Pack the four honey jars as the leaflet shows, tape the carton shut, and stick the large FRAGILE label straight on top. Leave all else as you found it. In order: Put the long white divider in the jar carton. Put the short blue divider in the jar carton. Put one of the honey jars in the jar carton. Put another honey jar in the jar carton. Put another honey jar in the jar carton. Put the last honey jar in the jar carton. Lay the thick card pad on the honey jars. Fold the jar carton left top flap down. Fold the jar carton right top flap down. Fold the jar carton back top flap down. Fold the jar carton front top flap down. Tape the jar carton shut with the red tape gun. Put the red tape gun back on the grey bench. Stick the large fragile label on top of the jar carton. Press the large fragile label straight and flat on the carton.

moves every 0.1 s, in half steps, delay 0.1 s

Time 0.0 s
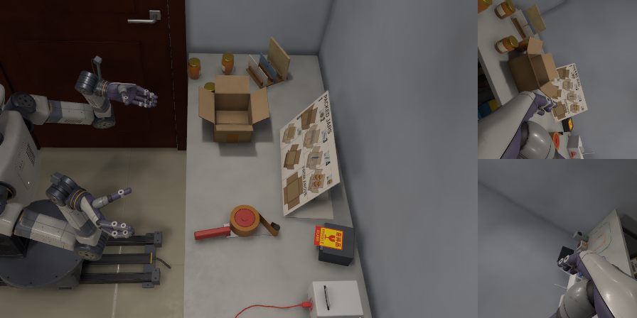C555 R441786405598484514514505401096t515488623i521606624m504606625r487607622l472604602e396876421 L432814533565483426426463444096t515512623i521394624m504394625r487393622l472396602e378892579

hold
R500498500 L500498500
R500492500e500492500 L500492500e500492500
R500482500e500482500 L500482500e500482500
R500472500e500472500 L500472500e498472501
R499464498e500464500 L500464500e498464501
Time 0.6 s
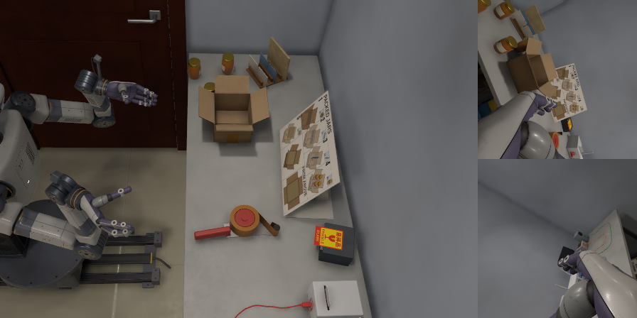C555 R441783405598484514514505401096t515488623i521606624m504606625r487607622l472604602e397874421 L432812533565483426426463444096t515512623i521394624m504394625r487393622l472396602e378891579

R500456500e500456500 L500456500e500456500
R500448500e503448500 L500448500e503448498
R500442500e504442502 L500442500e508442497
R500446500e503446500 L500446500e504446499
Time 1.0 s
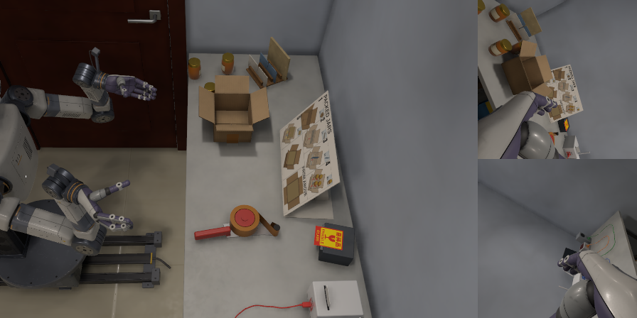C555 R441774405598484514514505401096t515488623i521606624m504606625r487607622l472604602e397866421 L432803533565483426426463444096t515512623i521394624m504394625r487393622l472396602e378883579

R500450500e502450499 L500450500e503450500
R500458500e499458498 L500458500e500456500
R500456500e500456500 L500456500e500456500
R500458500e498458501 L500458500e497458500
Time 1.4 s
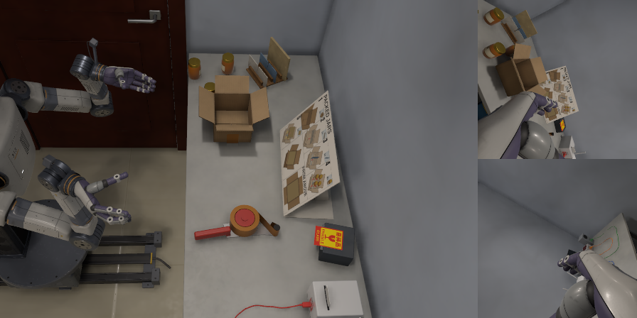C555 R441765405598484514514505401096t515488623i521606624m504606625r487607622l472604602e397856421 L432793533565483426426462444096t515512623i521394624m504394625r487393622l472396602e379872579

R500454500e500454500 L498454501e497454500
R500452500e500452500 L498452501e500452500
R500454500e500454500 L500454500e500454500
R500454500e500454500 L502454499e502454499
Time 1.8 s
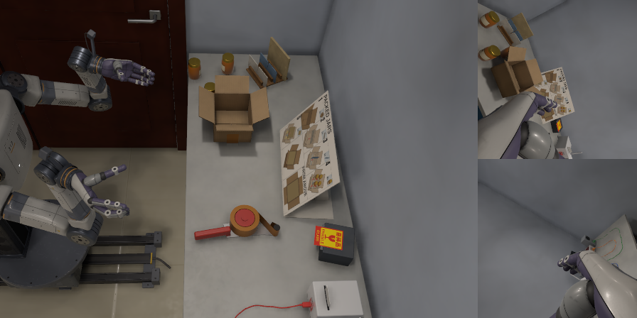C555 R441755405598484514514505401096t515488623i521606624m504606625r487607622l472604602e397847421 L432784533565483426426463444096t515512623i521394624m504394625r487393622l472396602e379863579

R500454500e500454500 L502454499e500454500
R500454500e500454500 L500454500e498454501
R500454500e500454500 L498454501e498454501
R500454500e500456500 L498454501e500454500
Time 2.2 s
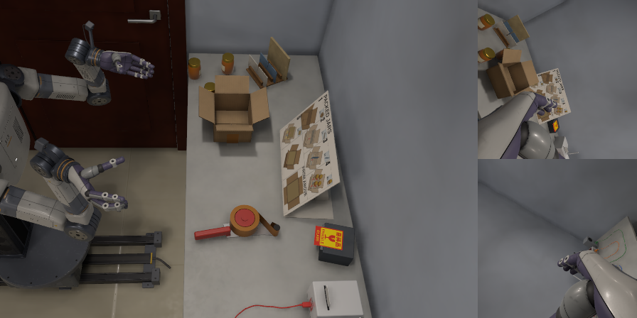C555 R441746405598484514514505401096t515488623i521606624m504606625r487607622l472604602e397836421 L432774533565483426426463444096t515512623i521394624m504394625r487393622l472396602e379852579

R500456500e500456500 L500456500e500456500
R500456500e500456500 L500456500e502456499
R500456500e500456500 L500456500e500456500
R500454500e500454500 L500454500e500454500
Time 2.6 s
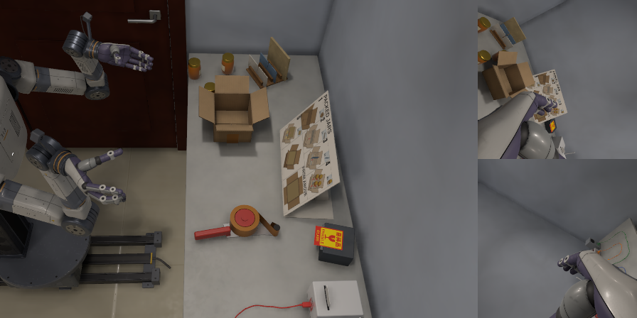C555 R441737405598484514514505401096t515488623i521606624m504606625r487607622l472604602e397827421 L432765533565483426426463444096t515512623i521394624m504394625r487393622l472396602e379844579

R500454500e500456500 L500454500e500454500
R500454500e500456500 L500454500e500454500
R500456500e500456500 L500456500e500456500
R500460500e500458500 L500460500e497458500
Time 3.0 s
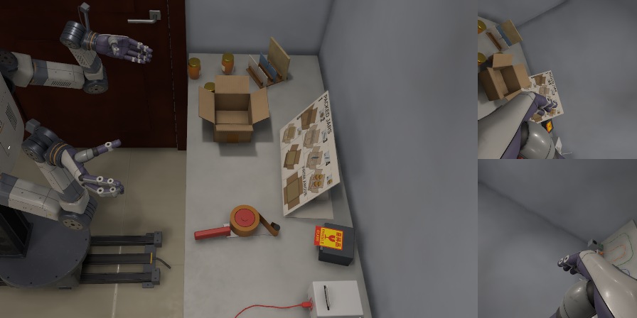C555 R441729405598484514514505401096t515488623i521606624m504606625r487607622l472604602e397820421 L432758533565483426426463444096t515512623i521394624m504394625r487393622l472396602e379837579

R500456500e500456500 L500456500e500456500
R500456500e500456500 L500456500e500456500
R500456500e500458500 L500456500e500456500
R500460500e500460500 L500460500e497458500
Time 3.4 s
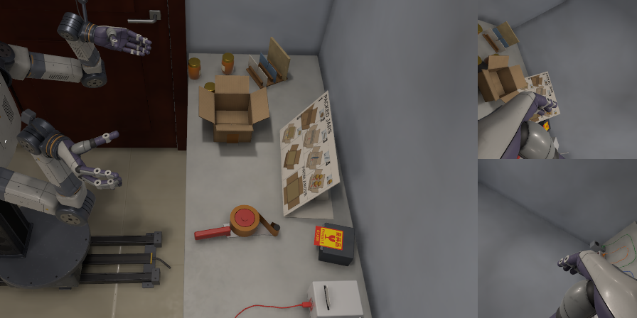C555 R441720405598484514514505401096t515488623i521606624m504606625r487607622l472604602e397811421 L432749533565483426426463444096t515512623i521394624m504394625r487393622l472396602e379828579

R500462500e497462500 L500460500e496460501
R500466500e494466499 L500466500e491466501
R500476500e497476500 L500476500e493476500
R500486500e499486498 L500486500e496486501
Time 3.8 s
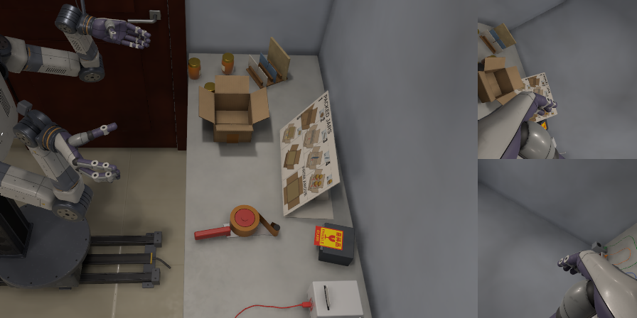C555 R441713405598484514514505401096t515488623i521606624m504606625r487607622l472604602e397804421 L432742533565483426426463444096t515512623i521394624m504394625r487393622l472396602e378821579

R500494500
hold
hold
hold
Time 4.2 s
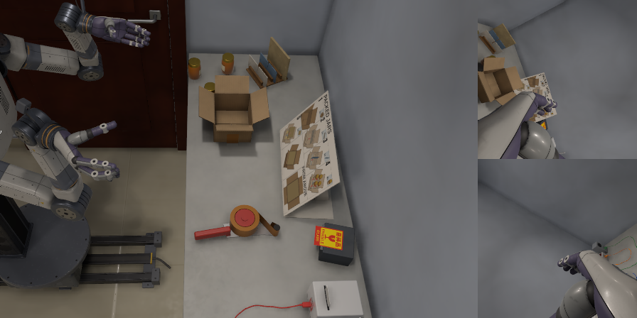C555 R441712405598484514514505401096t515488623i521606624m504606625r487607622l472604602e396802421 L432741533565483426426463444096t515512623i521394624m504394625r487393622l472396602e378819579

hold
B504500500
B513500500
B525500500
B537500500
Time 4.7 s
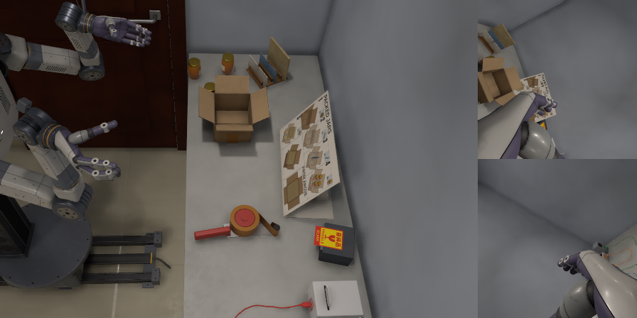C555 R443712405598484514514505401096t515488623i521606624m504606625r487607622l472604602e398802421 L434740533565482426426463444096t515512623i521394624m504394625r487393622l472396602e380819579

B547500500
B556500500
B563500500
B566500501
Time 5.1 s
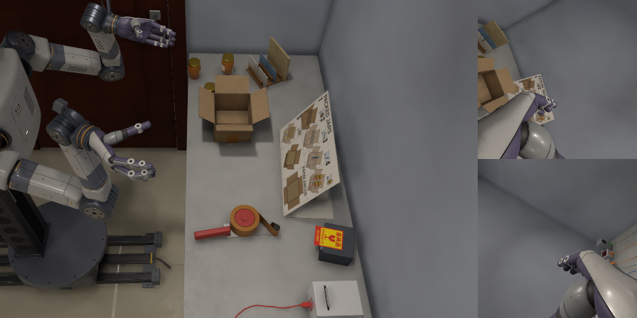C555 R468712406598484514514505401096t515488623i521606624m504606625r487607622l472604602e423802422 L458741534565483426426463444096t515512623i521394624m504394625r487393622l472396602e404819580

B569500501
B569500500
B568500500
B564500500
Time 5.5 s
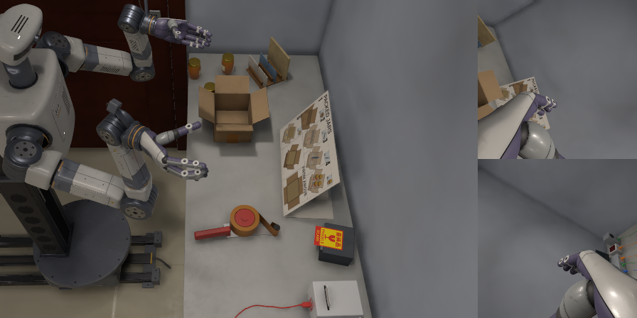C555 R497712408598484514515505401096t515488623i521606624m504606625r487607622l472604602e452802423 L488741536565483426426462444096t515512623i521394624m504394625r487393622l472396602e433819581

B559500500
B551500500
B542500500
B532500500
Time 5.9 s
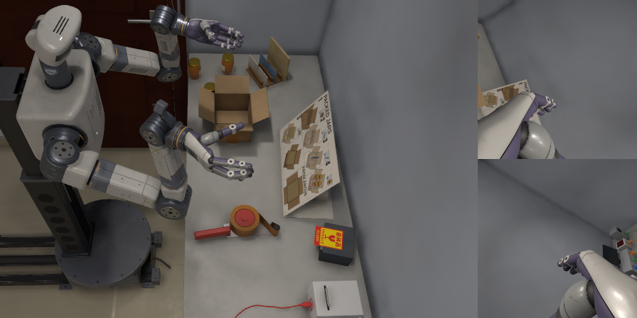C555 R518713409598484514515505401096t515488623i521606624m504606625r487607622l472604602e470802424 L508741537565483426426462444096t515512623i521394624m504394625r487393622l472396602e451819582

B521500500
hold
hold
hold
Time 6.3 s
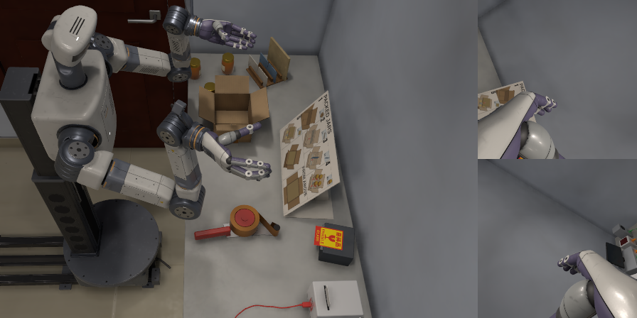C555 R525713409598484514515505401096t515488623i521606624m504606625r487607622l472604602e480802424 L516741537565483426426462444096t515512623i521394624m504394625r487393622l472396602e461819583

hold
hold
hold
hold
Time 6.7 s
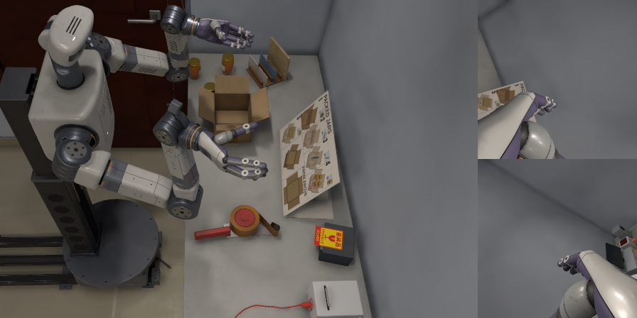C555 R524712409598484514515505401096t515488623i521606624m504606625r487607622l472604602e479802424 L514741537565483426426463444096t515512623i521394624m504394625r487393622l472396602e460819583

hold
hold
hold
Li501500500r500507501l500501500
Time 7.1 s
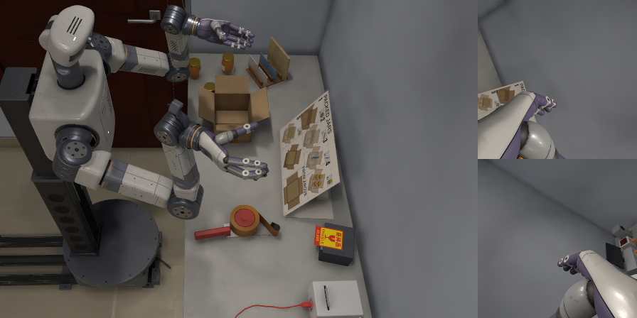C555 R524712409598484514515505401096t515488623i521606624m504606625r487607622l472604602e479802424 L514741537565483426426463444096t515512623i521394624m504394625r487393622l472396602e460819583

Li502500500m501500500r500533498l502518507
Lm502500500r502562474l505549500
Li502500500r502556453l507563475
Lr503532451l505545455
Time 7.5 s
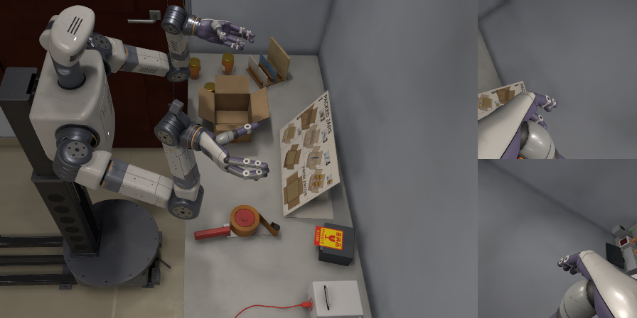C555 R524712409598484514515505401096t515488623i521606624m504606625r487607622l472604602e479802424 L515741537565483426426463444096t515512623i523395624m505394625r487443610l474430608e460819583

Ll503517458
Lr500501490l500501479
Ll501500496
Lr500500498l501500498
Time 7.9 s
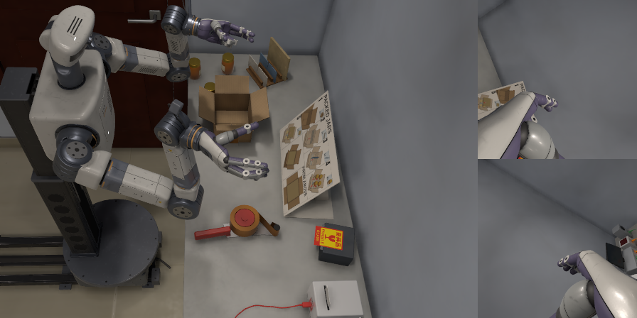C555 R524712409598484514515505401096t515488623i521606624m504606625r487607622l472604602e479802424 L515741537565483426426463444096t515512623i524395624m506394625r490460570l479462562e460819583

Ri501500500r500494501l500499500
Ri502500500m501500500r500467498l502482507 Lr500500498
Rm502500500r502438474l505451500 Lr500500498l500500499
Ri502500500m502500500r502444453l507437475
Rr503468451l505454452
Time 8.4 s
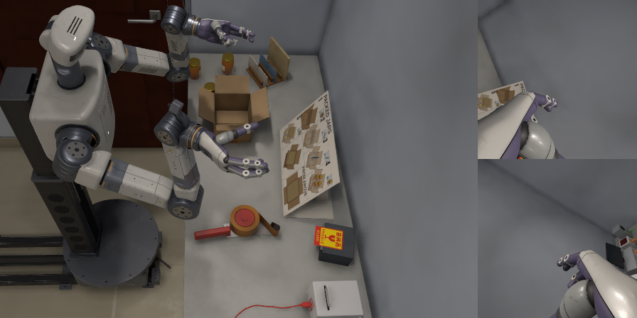C555 R524712409598484514515505401096t515488623i523605624m505606625r487557610l474570608e479802424 L515741537565483426426463444096t515512623i524395624m506394625r490460567l479461560e460819583

Rr502492471l503482460 Lr500499499
Rr500499490l501500479
Rl501500496
Rr500501496l500501497 L505514514507502503500t500490501i500514501m500511500
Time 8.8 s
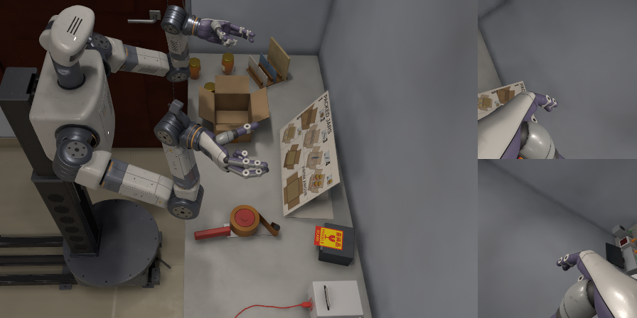C555 R524712409598484514515505401096t515488623i524605624m506606625r490540570l479538562e479802424 L515741537565483426426463444096t515512623i524395624m506394625r490460566l479461560e460819583

L514542541520504508500t500488501i500515501m500512500
Rr500500498 L524568569531506512500t500487501i500513500m500512500
Rr500500499 L528580581538508515500t500488500i500511500m500512500
L528580581538508515500t500487500i500512500m500512500
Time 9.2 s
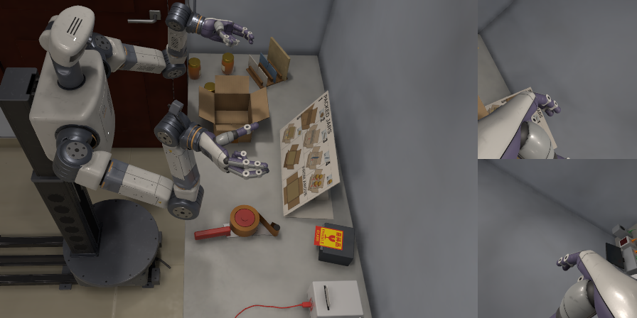C555 R524712409598484514515505401096t515488623i524605624m506606625r490540567l478539560e479802424 L518750545563497423426467441076t515499624i524410625m506407625r490460566l479461560e455821589

L527580576538508515500t500488500i500512500m500512500
L526580575538508515500t500488500i500512500m500512500
L527580576539508514500t500489500i500512500m500512500
L528578578539508514500t500490500i500505500m500512500
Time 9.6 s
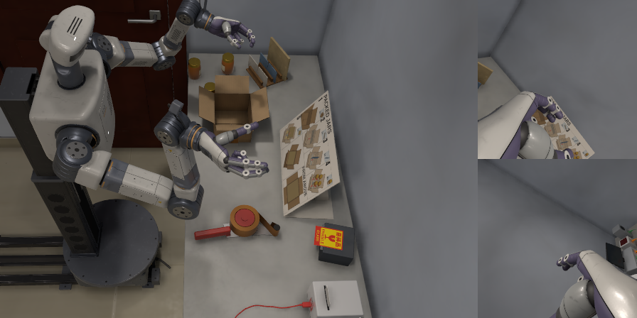C555 R524712409598484514515505401096t515488623i524605624m506606625r490540566l478539560e479802424 L523767560558523422426475438046t515485624i524425626m506422625r490460566l479461560e443823602

L530580577538508515500t500491500i500505500m500505500
L529580575538508515500t500497500m500505500
L528580574538508515500t500497500i500503500
L528582574540508516500t500495499i499504499m500504499r500500499l500500499
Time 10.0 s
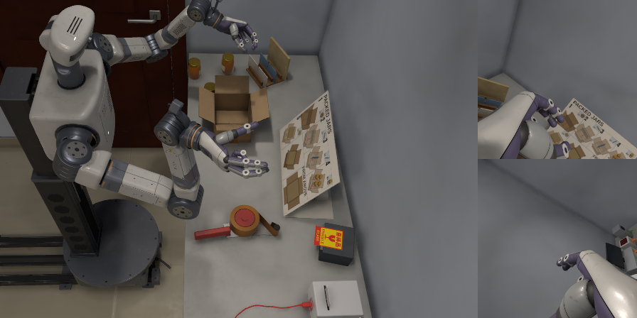C555 R524712409598484514515505401096t515488623i524605624m506606625r490540566l478539560e479802424 L529786577549551429424485437029t515476624i524432626m506432625r490460566l479461560e433820612

L529580572540508516500t500498500i500501500m501501500r501500500
L529582572539508514500r501500500
L530582574538506515500r500500501
L528582574538506515500r499500500
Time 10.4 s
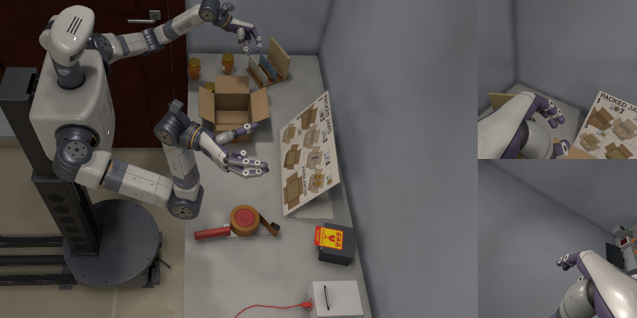C555 R524712409598484514515505401096t515488623i524605624m506606625r490540566l478539560e479802424 L533800590540570440422492438026t515474624i524433626m507433625r491460566l479461559e430817615

L529580572539508514500
L529582572539508514500
L529582572539508514500
L529584572538506515500
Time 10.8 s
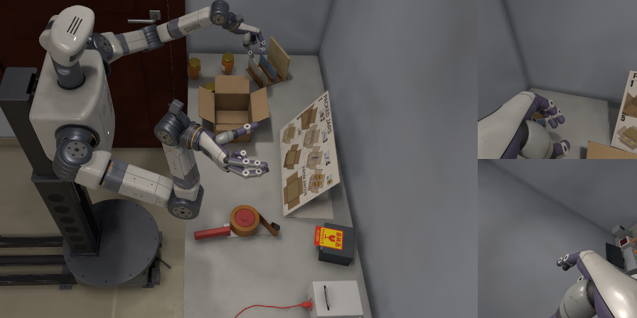C555 R524712409598484514515505401096t515488623i524605624m506606625r490540566l478539560e479802424 L539817605529586459419500442026t515474624i524433626m507433625r490460566l478461559e430815617

L529582572539508514500
L530584570539508514500
L530584570539508514500
L528584568538506515500
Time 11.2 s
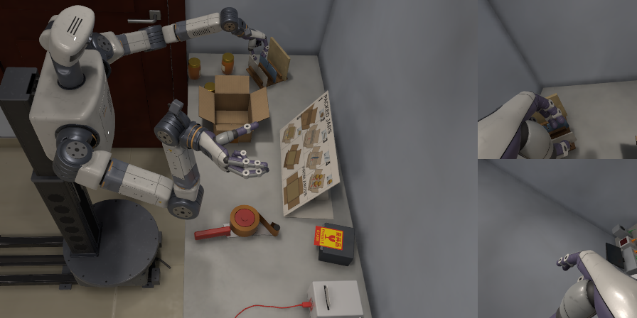C555 R524712409598484514515505401096t515488623i524605624m506606625r490540566l478539560e479802424 L544833620519596481415506447026t515474624i524433626m507433625r490460566l478461559e434813616

L527584566539508514500
L525584556532506511500
L518586536519504506500
L513568518508500501500
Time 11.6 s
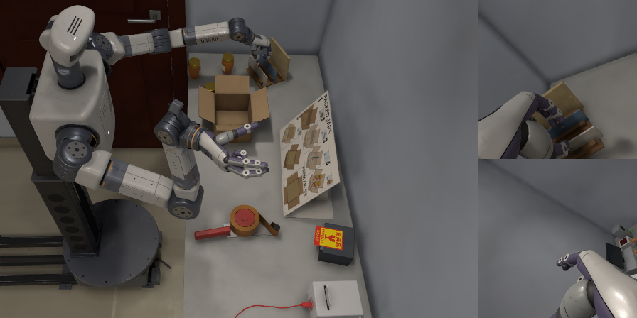C555 R524712409598484514515505401096t515488623i524605624m506606625r490540566l478539560e479802424 L549850633509600503412509453026t515474624i524433626m507433625r490460566l478461559e440813612

L505540507
hold
hold
hold
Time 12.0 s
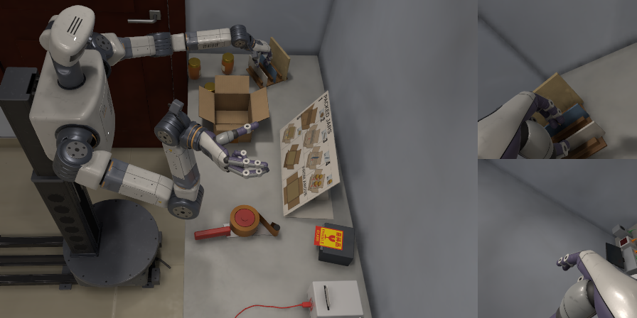C555 R524712409598484514515505401096t515488623i524605624m506606625r490540566l478539560e479802424 L549857634509599505412510453026t515474624i524433626m507433625r490460566l478461559e442815609

L502518496
L504536495500498500500
L504550495
L503544498
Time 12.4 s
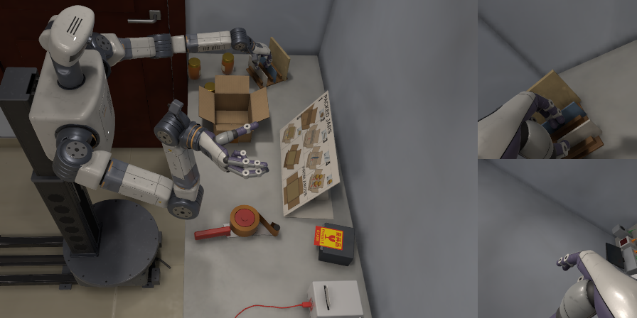C555 R524712409598484514515505401096t515488623i524605624m506606625r490540566l478539560e479802424 L550861634509599505413510453026t515474624i524433626m507433625r490460566l478461559e442816608

L502544499
L503540500
L502526503
hold
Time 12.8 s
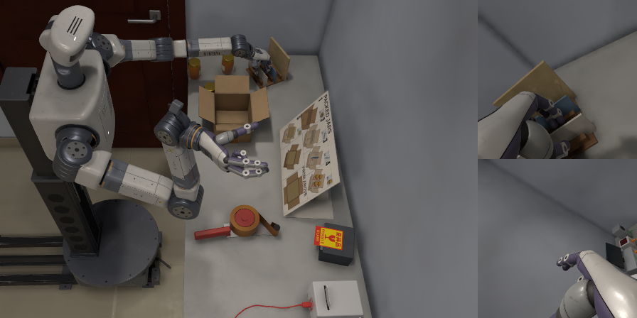C555 R524712409598484514515505401096t515488623i524605624m506606625r490540566l478539560e479802424 L550869634509599505413510452026t515474624i524433626m507433625r490460566l478461559e443819605

L502500499
hold
hold
Lt500495500i500506500m500505500
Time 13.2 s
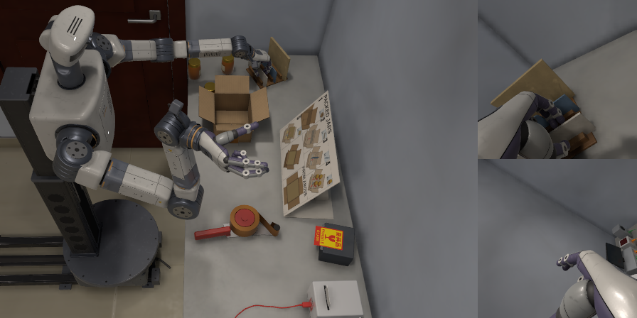C555 R524712409598484514515505401096t515488623i524605624m506606625r490540566l478539560e479802424 L551870634509599505413510452026t515474624i524433626m507433625r490460566l478461559e444819605

hold
Lt500495500i500506500m500506500
Lt500495500i500506500m500506500
Lt500496500i500506500m500506500
